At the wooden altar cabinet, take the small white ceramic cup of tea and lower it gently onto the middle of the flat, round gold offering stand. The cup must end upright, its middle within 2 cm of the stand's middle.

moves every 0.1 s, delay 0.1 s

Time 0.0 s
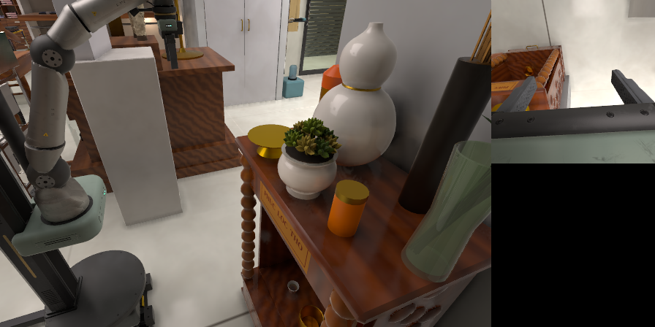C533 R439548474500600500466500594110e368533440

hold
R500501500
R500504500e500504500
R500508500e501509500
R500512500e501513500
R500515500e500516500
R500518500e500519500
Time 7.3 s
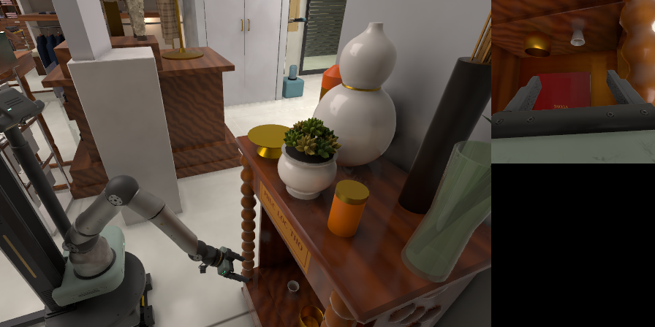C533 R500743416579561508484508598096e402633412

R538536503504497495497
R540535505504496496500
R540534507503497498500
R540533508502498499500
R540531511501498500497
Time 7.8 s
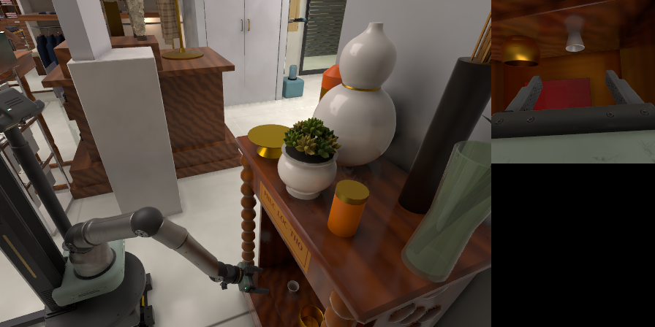C533 R521763417583554517479501598093e419659404

R535527509501499500500
R528521508
R519515505
R512508503
R506503501
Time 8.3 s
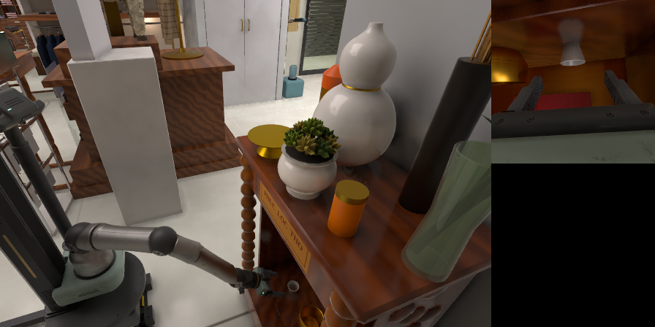C533 R538776421582553520477500597090e426680403

R502501501
hold
R500500500500499500500
hold
R500500500500500500500
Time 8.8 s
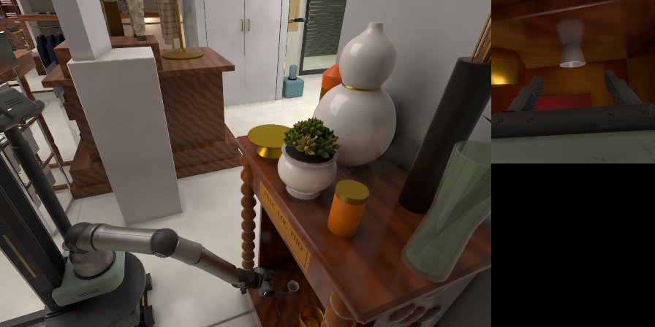C533 R539777422582553520476500597090e427682403

hold
hold
R507504501
R515509503500500500490
R524515506
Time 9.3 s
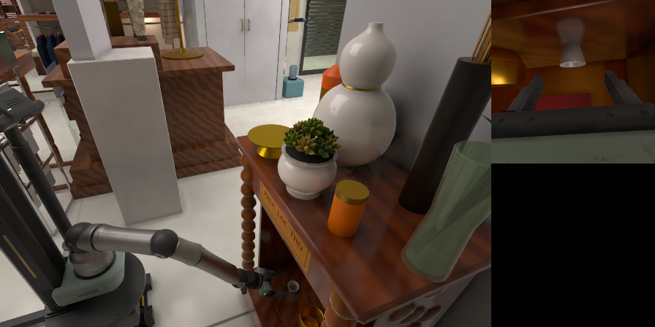C533 R541778422582553520476500597090e427684403

R530518509500500500490
R525516506
R517510503
R513506504
R513506503500500499497
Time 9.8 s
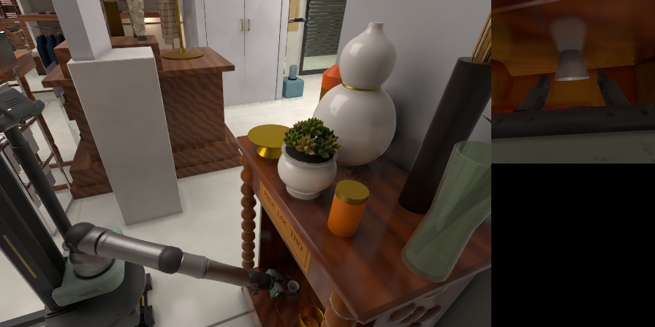C533 R553786425582553520476500597070e428707403

R512505502
R508506499
R503504498500500500500
hold
hold
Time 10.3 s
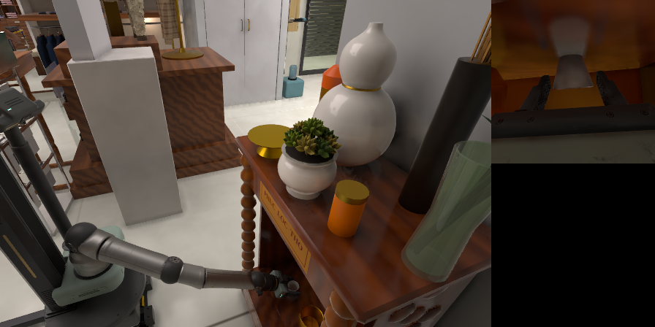C533 R558789426582553520476500597067e426723404

R501500500500500500483
hold
R500500501
hold
hold
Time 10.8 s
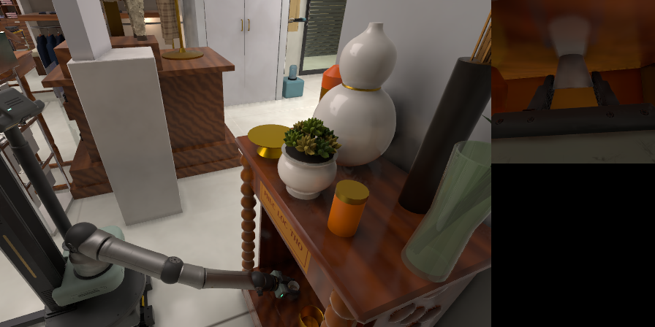C533 R558788426582553520476500597053e426724405

R500500500500500500496
hold
hold
hold
hold
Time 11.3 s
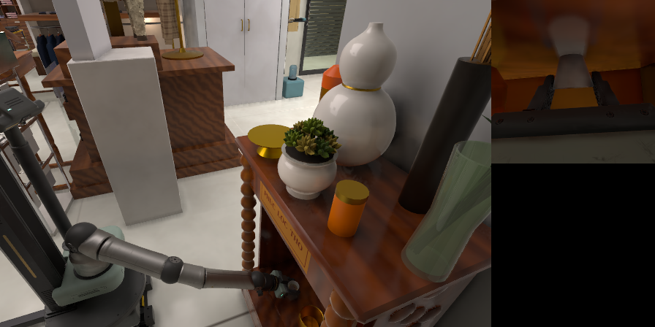C533 R558788426582553520476500597053e426724405

R500497500e499499498
R500491500e499493498
R500485500e499485499
R499479500e500478497
R499475500e501473496
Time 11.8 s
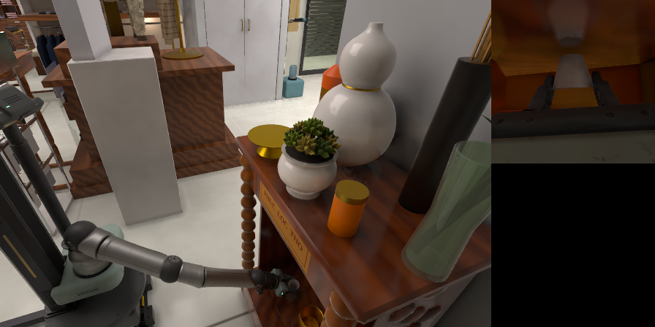C533 R558785426582553520476500597053e426720404

R500476499e501476498
R500479500e500479500
R500481500e500480500
R500482500e500481500
R500484501e499483501
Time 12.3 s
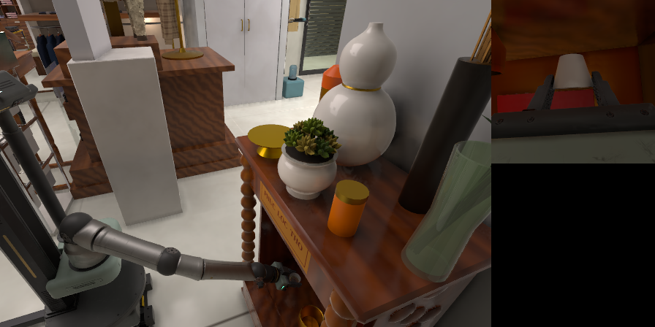C533 R558772426582553520476500597053e426707403

R500481500e500481500
R500481500e500480499
R500483500e500484500
R500483500e499484500
R500481500e500481500
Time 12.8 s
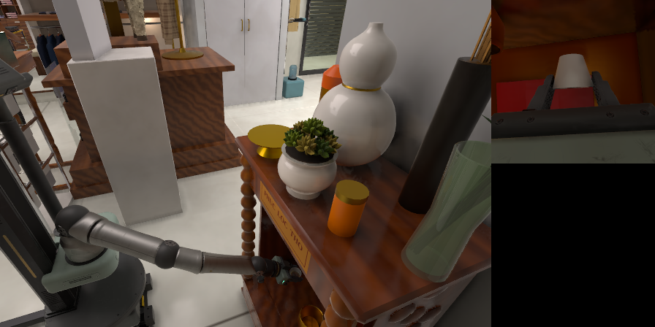C533 R558762426582553520476500597053e426697403

R500482500e500482500
R500483500e500483500
R500485500e500485501
R500489500e499490503
Re499496503
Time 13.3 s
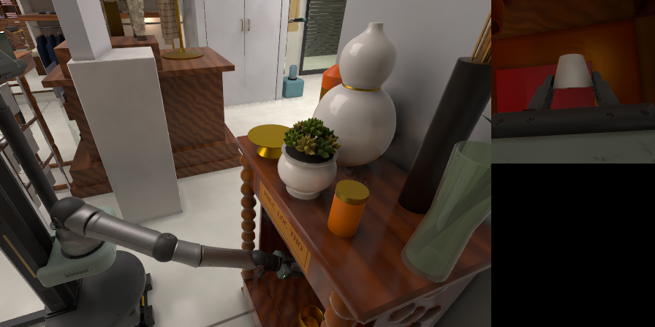C533 R558752426582553520476500597053e426688403

R500499500
R500499500
hold
hold
hold
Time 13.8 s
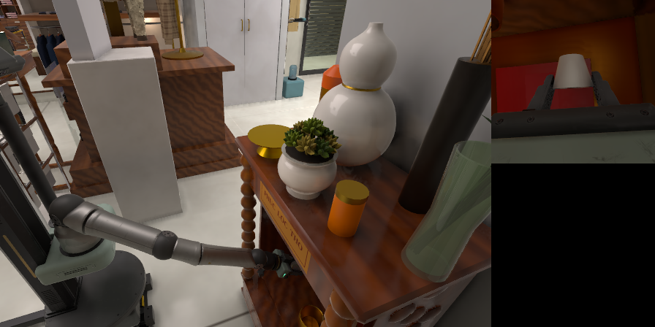C533 R558751426582553520476500597053e426686404

hold
hold
hold
hold
hold
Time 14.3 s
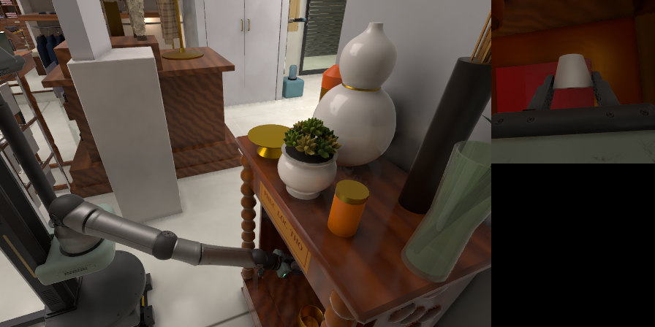C533 R558751426582553520476500597053e426686404

hold
hold
hold
R498494502500500499500
R493492502
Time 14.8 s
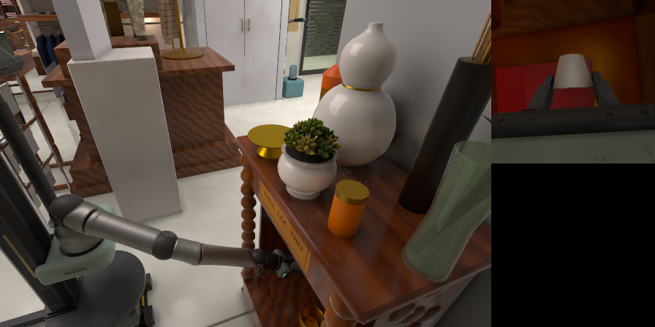C533 R558751426582553520476500597053e426686404

R489494502501500501500
R489495497e506462508
R491492494e504464512
R491491494499501500500
R491493496
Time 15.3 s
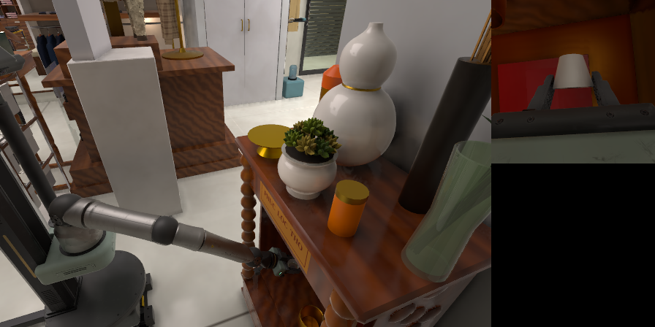C533 R553747425582553521476499597053e429667406

R491492496
R482484496500501501500
R470473493
R463466490500501500500
R461466490500502500500
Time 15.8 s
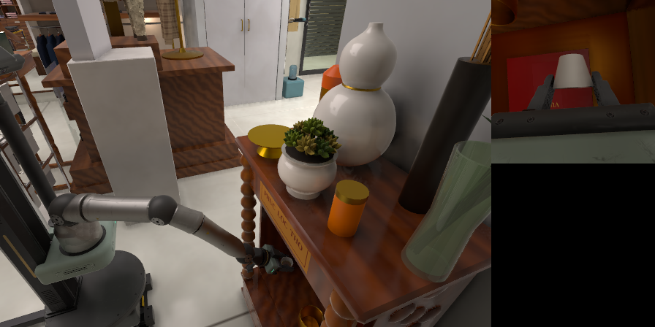C533 R544738422583553519478500598053e429646410

R461465491
R462465491500501501500
R464464492500502501500
R466462494500502500500
R467460496500502500500
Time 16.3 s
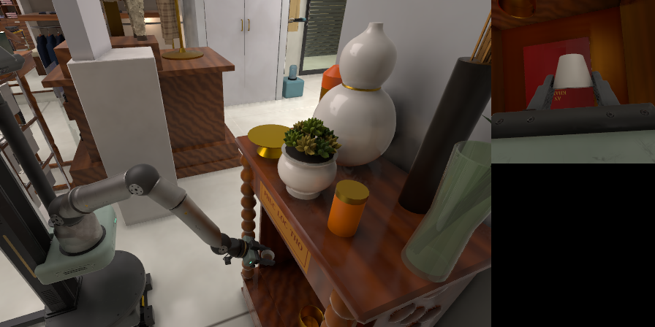C533 R522718417583553515482500598053e418616412

R469458496500503500500
R471456497500503500500
R473456498500504501500
R476454499500505501500
R478453501500506500500
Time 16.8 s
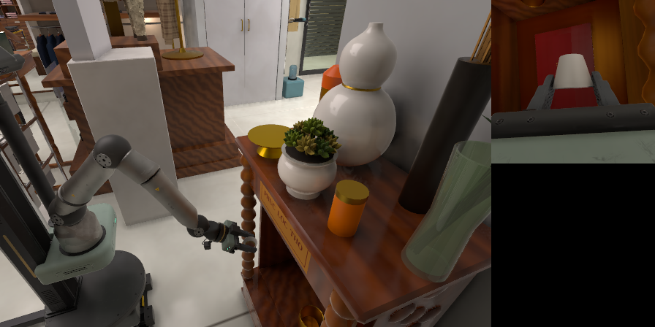C533 R505695414584553509489500599053e399593415

R480452502500506500500
R482451503500506500500
R485450503500506501500
R487449505500506501500
R489449505500505500500
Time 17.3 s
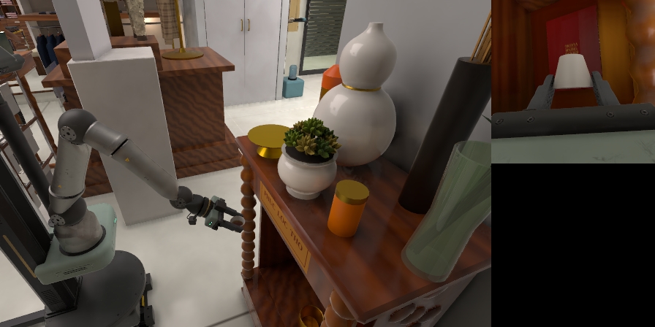C533 R494667414585553499501500600053e376577422

R492449507500504500500
R494448508500504500500
R495448509
R497449509
R497449508
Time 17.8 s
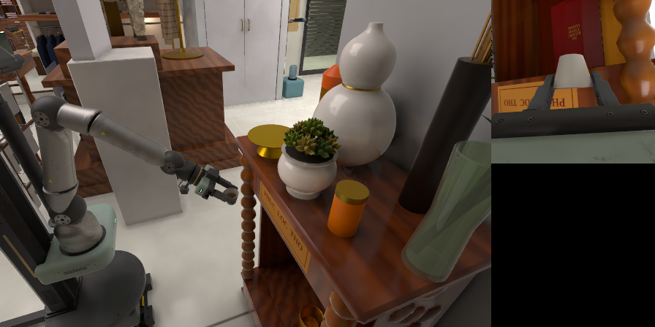C533 R490638418584553493509500600053e357571428

R497448509500499500500
R497448510500498500500
R497449510500497500500
R497449510500497500500
R499448510500497499500
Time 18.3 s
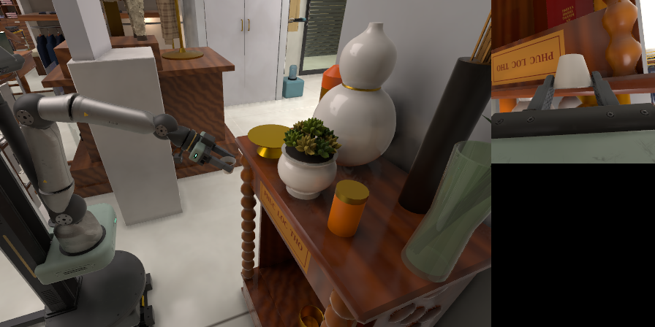C533 R488610424584553495506500600053e348569427

R501448511500496499500
R506451510500496500500
R511454510500497500500
R518463508500498500500
R524473506500498499500
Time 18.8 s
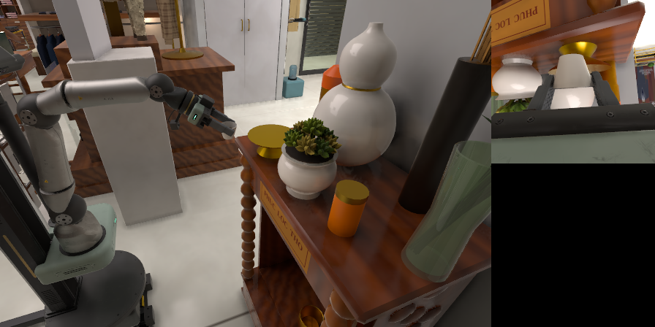C533 R490582429585553501499500600053e352569428

R533486504
R540494504500499499500
R545503502
R545507502e551524507
R538511501
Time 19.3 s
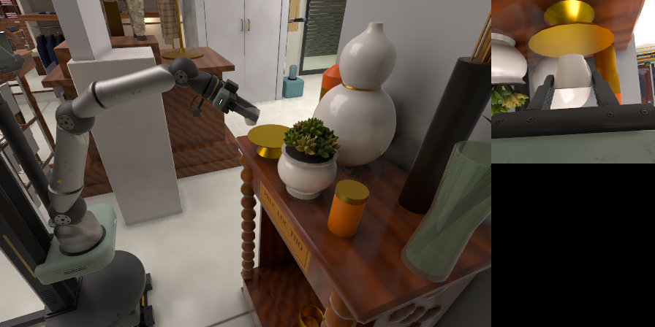C533 R509574432585553503497500600053e375577432

R529514502
R518511500
R511508501
R504503500
hold
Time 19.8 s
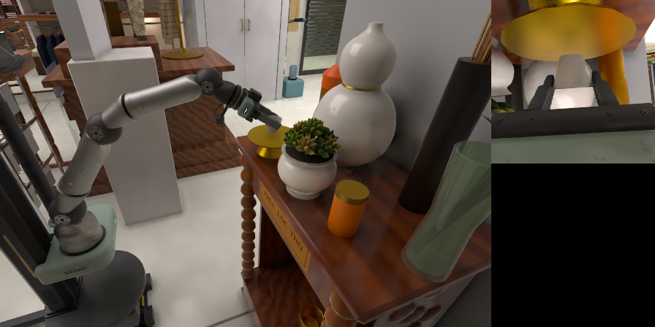C533 R523580432585553503497500600053e390585433

R500500500
hold
hold
hold
hold
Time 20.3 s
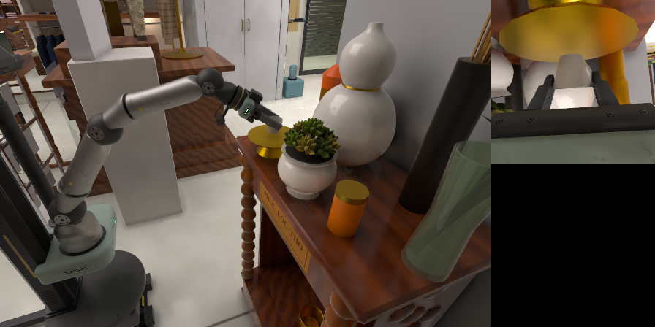C533 R524581432585553503497500600053e391586433

hold
hold
R500502500
R501504500
R501504500
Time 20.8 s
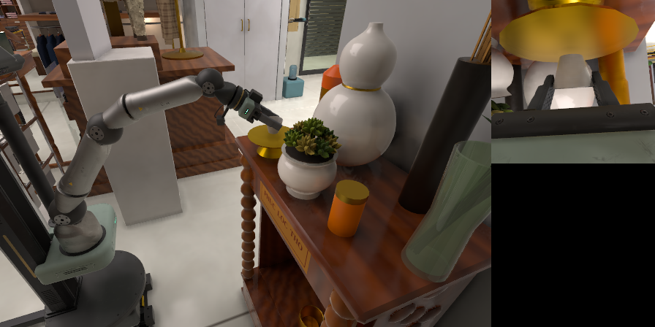C533 R524581432585553503497500600053e390585433

R500504500
R500503500
R501503500
hold
R500502500
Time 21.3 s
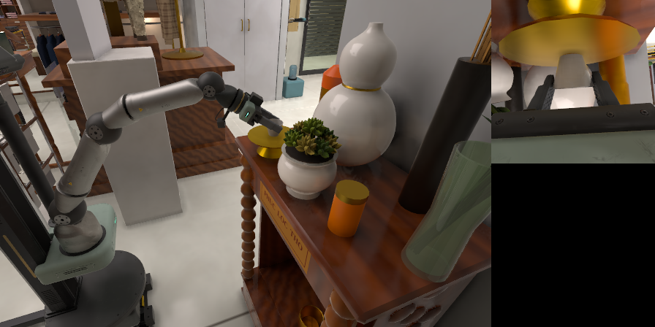C533 R524583432585553503497500600053e390585433

R499502500
R500502500
R500503500500500501500
R500500500500500500500
R500500500500500500500
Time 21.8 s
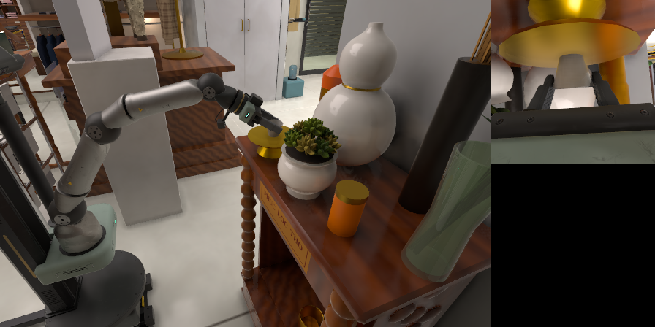C533 R524584432585553503497500600053e389585433

hold
hold
hold
hold
hold
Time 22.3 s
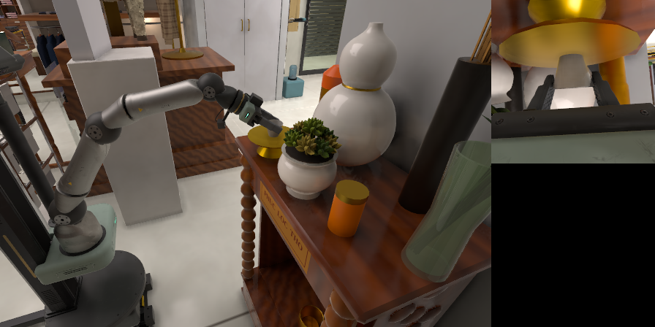C533 R524584432585553503497500600053e389585433

R500500500500500501527
hold
R500500500500500500522
R496497499
R489493499500500500509
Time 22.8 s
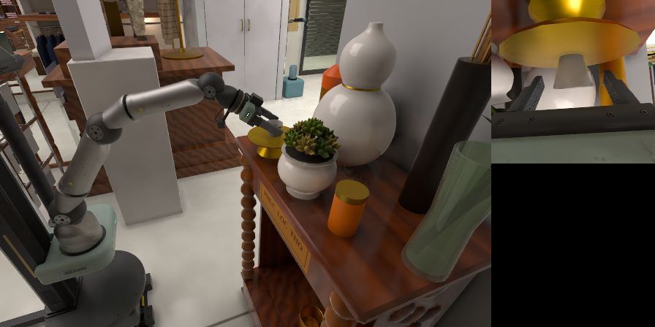C533 R524584432585553503497500600087e390585433

R479487499
R472482500500500500509
R466478499
R464478498500500500505
R465478499
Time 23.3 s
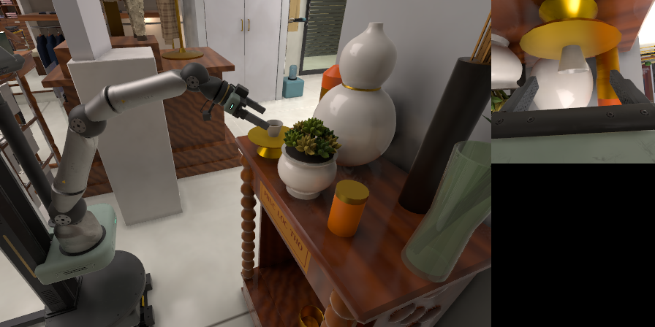C533 R512576432585553503497500600105e378578433

R469481499
R478487499500500501500
R486492500
R494497500
hold
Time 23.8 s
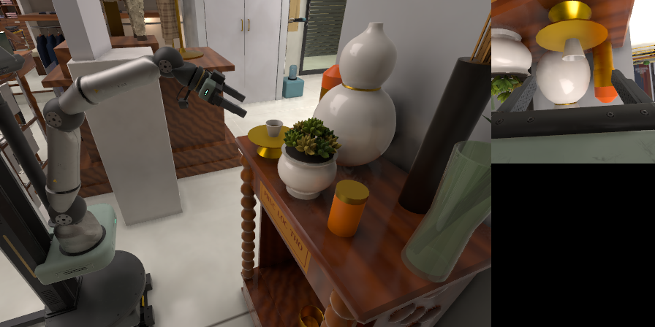C533 R497567431585553503497500600110e365573431

R501500500
hold
hold
hold
hold
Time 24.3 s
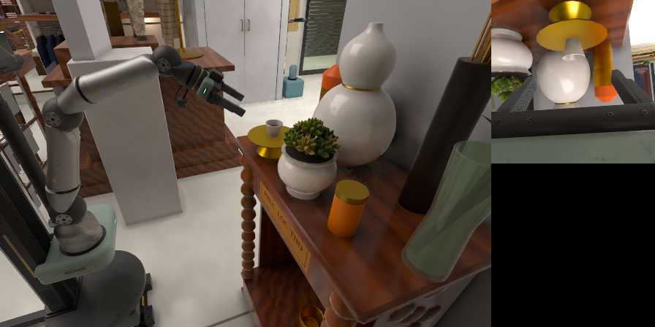C533 R497567431585553503497500600110e364573431

hold
hold
hold
hold
hold
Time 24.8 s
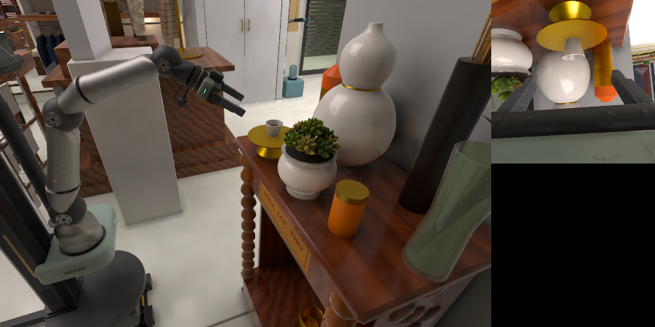C533 R497567431585553503497500600110e364573431

hold
hold
hold
hold
hold
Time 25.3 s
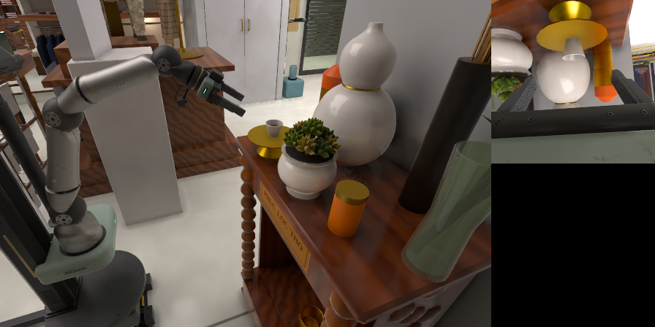C533 R497567431585553503497500600110e364573431

done
